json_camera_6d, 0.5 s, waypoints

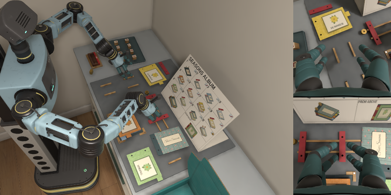R 47 83 1257, 45 35 82, 42 73 -54, 21, tips 19 -19 131, 19 19 131, -19 19 131, -19 -19 131. L -109 -163 1411, 54 49 68, 5 79 -61, 79, tips 19 47 131, 19 -48 131, -19 -48 131, -19 48 131. Base. Camera 1132, 4 -61 -79
{"right": {"position": [0.047, 0.083, 1.257], "rotation": [0.786, -0.591, -0.181, 0.422, 0.727, -0.541], "gripper": 0.021, "thumb": [0.019, -0.019, 0.131], "index": [0.019, 0.019, 0.131], "middle": [-0.019, 0.019, 0.131], "ring": [-0.019, -0.019, 0.131]}, "left": {"position": [-0.109, -0.163, 1.411], "rotation": [0.841, -0.365, -0.400, 0.051, 0.790, -0.611], "gripper": 0.079, "thumb": [0.019, 0.047, 0.131], "index": [0.019, -0.048, 0.131], "middle": [-0.019, -0.048, 0.131], "ring": [-0.019, 0.048, 0.131]}, "base": [0.000, 0.000, 0.000]}

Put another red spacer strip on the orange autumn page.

{"right": {"position": [0.064, 0.105, 1.297], "rotation": [0.764, -0.608, -0.216, 0.422, 0.724, -0.545], "gripper": 0.021, "thumb": [0.019, -0.020, 0.131], "index": [0.019, 0.018, 0.131], "middle": [-0.019, 0.019, 0.131], "ring": [-0.019, -0.019, 0.131]}, "left": {"position": [-0.109, -0.163, 1.411], "rotation": [0.841, -0.364, -0.400, 0.051, 0.789, -0.612], "gripper": 0.079, "thumb": [0.019, 0.047, 0.131], "index": [0.019, -0.049, 0.131], "middle": [-0.019, -0.049, 0.131], "ring": [-0.019, 0.048, 0.132]}, "base": [-0.001, 0.000, 0.000]}
